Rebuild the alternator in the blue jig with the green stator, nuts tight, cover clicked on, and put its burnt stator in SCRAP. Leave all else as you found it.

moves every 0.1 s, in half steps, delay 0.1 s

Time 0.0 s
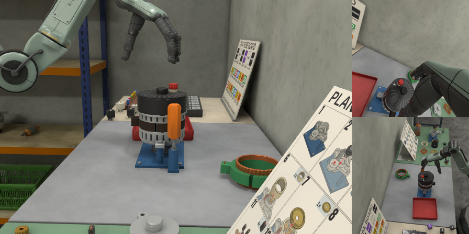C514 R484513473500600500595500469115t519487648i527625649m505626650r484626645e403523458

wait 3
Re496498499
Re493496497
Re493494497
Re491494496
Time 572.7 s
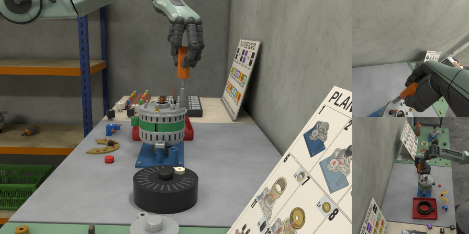C514 R506515467500600500555500417022t515535648i531576650m507577650r487552568e407483464

Rt501495499i500506500m500505500r500499501
Rt503493500i500506500m500505500r500498505
Rt503496500r500499506
Rr500499507
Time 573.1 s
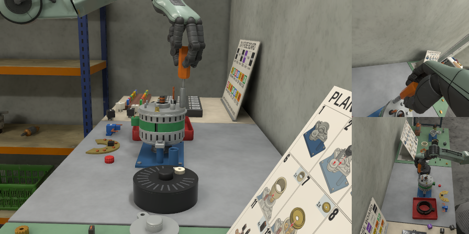C514 R506515467500600500555500417031t517531648i531581650m507581649r487551570e407483464

R500500500500480500500t501500501m501501501r500499506
R500500500500450500500r500498505
R498500500502432500500i499500500
R498500498502424500500t501500500
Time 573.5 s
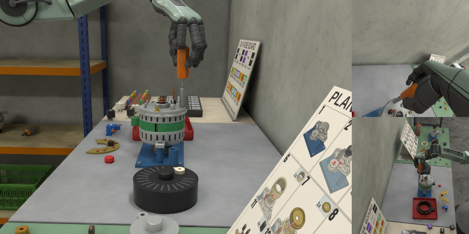C514 R506515467500600500569500428035t519529649i531583650m508583650r487549578e403485462

R498500498500424500500r500500501
R500500500500426500500
R500500500500428498500
R500500500502430498500
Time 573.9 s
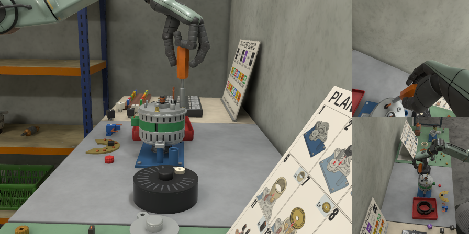C514 R506515467499600499597501476035t519529649i531583650m508583650r487548580e397489455

R500498498502430500500
R500500498502428500500
R500500500502428500500
R502500500502428500500
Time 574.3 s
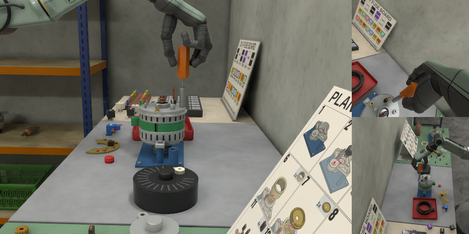C514 R505515467500600499596500530035t519529649i531583649m508583650r487548580e398489449

R502500500502426500500
R500500500502424500500
R500498498500422500500t500502500m500498500
R500498498500422500500t500505500i500497501m500494500
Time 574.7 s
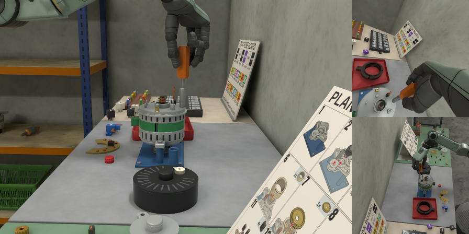C514 R506515467500600500565500576035t519529649i531583649m508583650r487548580e408484444

R500500500502426502500t500508500i500493501
R500500500502450502500t500505500i500490500m500494500
R500498500t500504500i500494500m500494500
R498498500500520500500t500504499i500497499m500498499
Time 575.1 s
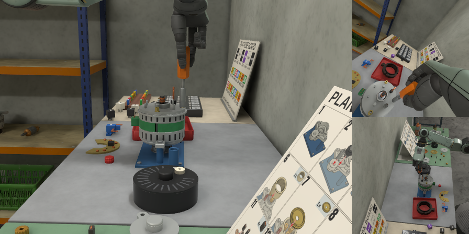C514 R506515467500600500520500598023t520535649i531577651m508577650r487548580e421475442

R498498500500550500500t502517495i499493497m499494497r500500497
R498500500500562500500t503528490i498487495m499489494r500500496
R498498502500562500500t504529489i498485495m499488494
R500498502500540500500t506529489i497483495m499486494r500500497
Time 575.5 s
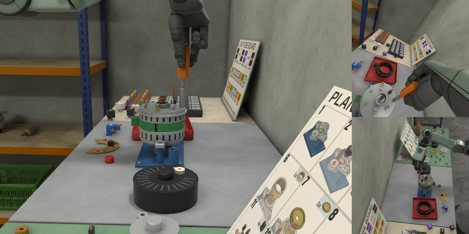C514 R506516466500600500547500588018t517538648i531576650m508574649r487548577e413480443

Rt508526491i497485496m500487495r500500497
Rt511529489i497485495m500486494r500500497
Rt511528490i497486495m500487494r500501497
R502498500500498500500t511524492i498488496m499489495r500501497
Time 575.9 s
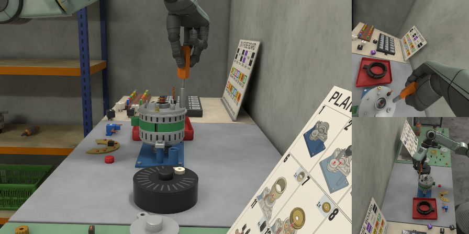C514 R505515467500600500561500579017t514538648i531574650m509574649r487548573e409483444

R500498500500470500500t511522493i498489496m499490496r500501497
R500498500500440500500t509518495i498491497m499492497
R502498500500450500500t502508498i499496499m500497499r500499500
R502498500500478500500t496500500i500499500m501501501r500500502
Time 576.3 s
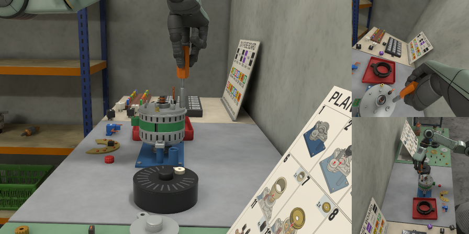C514 R505515467500600500542500591018t519537648i532575650m508573649r487550570e415479442

R498500500m501502500r500500502
R496498499500498500500t497500499i499499499
R498500500500474500500t499500499i499500499m500501499
R500500500500442500500t500498499i499502499m500502499
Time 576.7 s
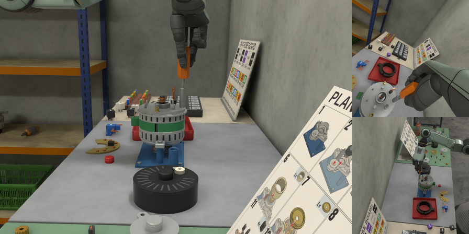C514 R506515467500600500532500595021t515536649i532576650m509575650r487549572e417477442

R502498500500450500500t501495500i500506500m500507500r500499502
R502498500t503493501i500508500m499510501r500499505
Rt503496501i500505500m499505501r500499506
R496498501500500500500t503502500i500499500m499499500r500500506
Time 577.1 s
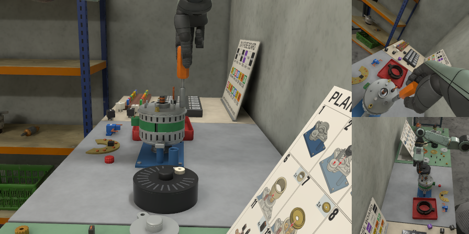C514 R506515467500600500502500600032t516531648i531582650m509582649r487548574e425470442

Rt502507500i500493500m500494500
Ri500490500m500491500
Rt501504500i500495500m500495500
Rt500499500i499500500m500495500
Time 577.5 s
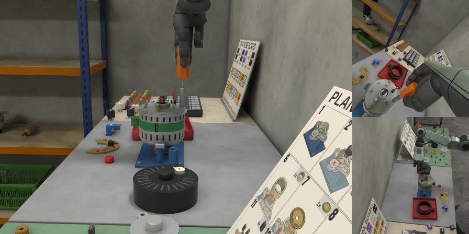C514 R506515467500600500502500600024t519535649i531578650m508578650r487548580e425470442

Rt501507498i499497499m500498499r500500499
Rt502517495i499491497m500494497r500500496
Rt502521494i499489497m500492496
Rt502516495i499491497m500493497r500500496
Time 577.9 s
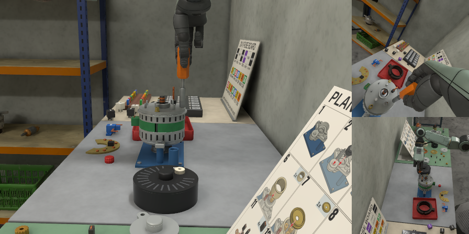C514 R505515467500600500502500600021t519536648i531576650m508575650r487549578e425470442

R500498498t502516496r500500497
R500494500r500500497
R500492500i498491498r500500497
R500488500t502519494i498489497m499492497r500501497
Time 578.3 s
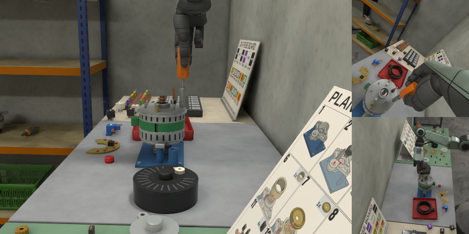C514 R506515467500600500503500600020t519536648i531576650m508575649r487549574e425470442

R500486500t503521493i498488496m499491496r500501497
R500488500t503523492i498487496m499490496r500501497
R500488500r500501497
R500488500r500501498
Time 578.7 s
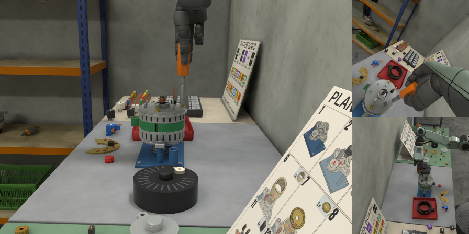C514 R506513467500600500502500600019t519537648i531576650m508574649r487550570e426470442

R500492500i498486496r500502499
hold
hold
R498490502500506500500
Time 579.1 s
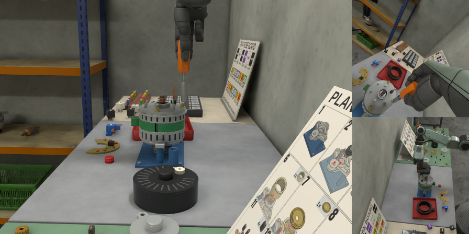C514 R506511467500600500502500600019t518538648i532576650m508574649r487552568e426470442

R495478503500514500500
R493470505500526500500
R491466506500534500500
R488466510500538500500
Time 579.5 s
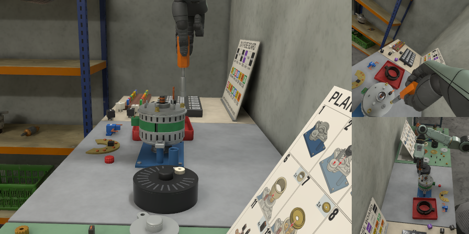C514 R505507467500600500513500599018t518538648i532576650m508574649r487552568e423472442

R485470513500538500500
R482478517500538500500t505522493i497486495
R480484519500536500500
R475492522500536500500
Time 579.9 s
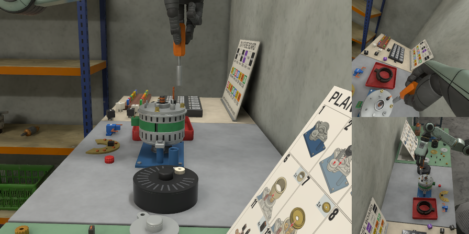C514 R502501470500600500542500591018t518538648i532576650m508574649r487552568e415479444

R471498523500538500500
R471508523500538500500
R475514522500536500500
R478520518500536500500
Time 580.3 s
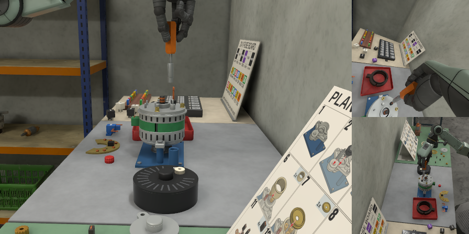C514 R496501475500600500566500575019t518538648i531576650m508574649r487552568e405485447

R482526517500538500500
R483530515500536500500
R485530513500532500500
R488522510500526500500
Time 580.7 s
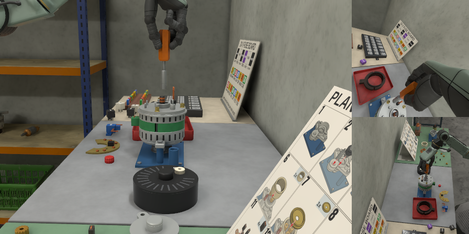C514 R492506478500600500584500554019t518538648i531576650m508574649r487552568e394490450

R493514505500516500500
R498506502500506500500
R500502500t506522493i497485495
hold
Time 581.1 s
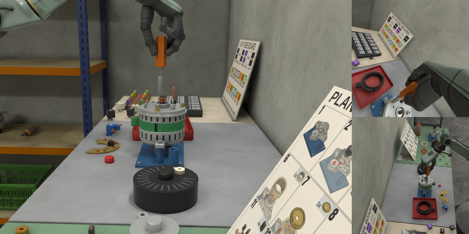C514 R490510480500600500591500542019t518538648i531576650m508574649r487552568e390492452

hold
hold
hold
hold
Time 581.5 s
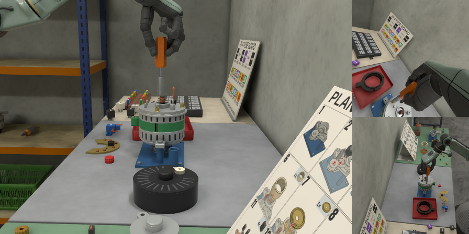C514 R490510480500600500591500542019t519537648i530576650m508574649r487552568e390492452

R500502500
R500506502
R498508502
R498508502
hold
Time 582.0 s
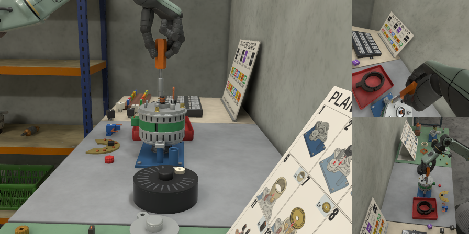C514 R490511480500600500591500542019t519537648i530576650m508573649r487552568e389492452

hold
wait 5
R500502500
R500504500
R500506500t504523493m500492497
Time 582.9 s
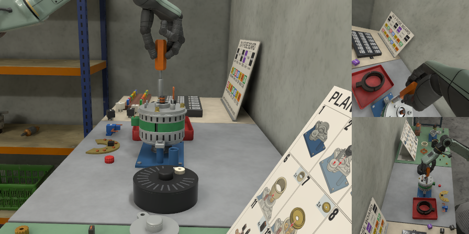C514 R490512480500600500591500542019t519537648i530576650m508573649r487552568e389493452

R500504500500498500500
R500502500500486500500
R500500500500472500500
R500500500500464500500
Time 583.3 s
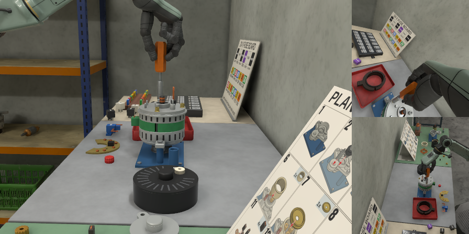C514 R490513480500600500589500546019t519537648i530576650m508574649r487552568e389492451

R500500500500462500500
R500500500502464500500
R500502500502466500500t501523492m500493497
R500502500500478500500
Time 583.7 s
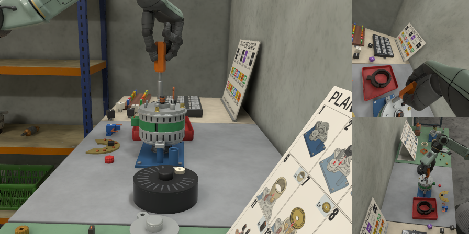C514 R490513480500600500573500568019t523537648i530577650m508572649r487552568e394491450

Rt497523492m500495498
hold
Rt495523492
R500500502500496500500
R500502502500484500500t494523492
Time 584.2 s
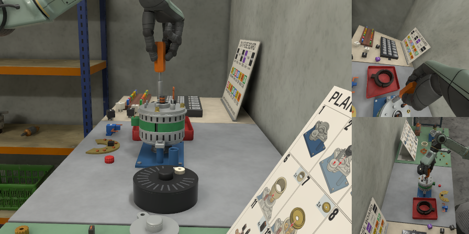C514 R490513480500600500566500575019t524537648i530578650m507572649r487552568e395490449

R500502500502470500500
R500502500502462500500t492522492m501496498
R500502500500460500500
R500500502500460500500t488522492m501498499
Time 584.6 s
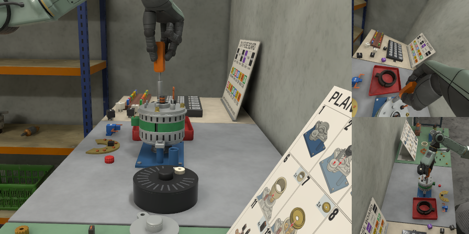C514 R490513480500600500552500585018t527537648i530578650m507570648r487552568e399488448

R500500502500464500500t485522492i499482494
R498500502500476502500
Rt481522492m501500500
hold
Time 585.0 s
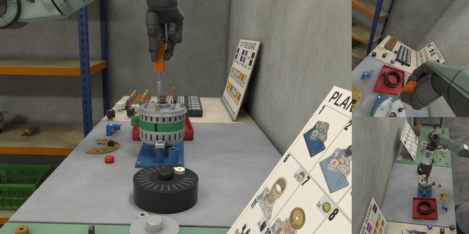C514 R491513480500600500532500595016t532538648i530578650m507569648r487552568e405485448

hold
R498506502500512500500t481520493i499484495m502502500
R500510502500530500500t481518493
R498512502502550502500t482517494i498485496
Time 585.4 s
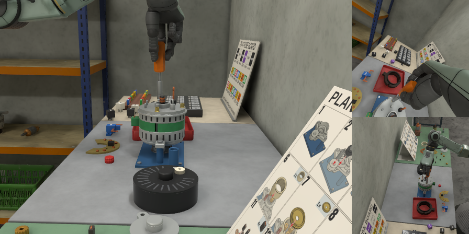C514 R491513480501600500536500593016t531538648i531578650m507569648r487552568e404486448

R498512502502566502500t483516494i498486496
R500512502500574500500i498487496
R500512502498574500500t489515495
R500510500500572502500t492514496m501496499
